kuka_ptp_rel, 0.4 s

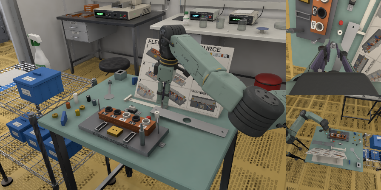R joints -72 104 71 102 77 100 132, 699 155 137, 12 3 -99, 26 -97 0, 18. Torso joints 617. Base. Camera 321 849 595, 49 -72 -49, -84 -54 -5

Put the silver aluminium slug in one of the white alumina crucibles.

PTP_REL {A1 9.94, A2 0.32, A3 4.89, A4 -21.20, A5 4.47, A6 -0.32, A7 12.28}
GRIP(14.3)
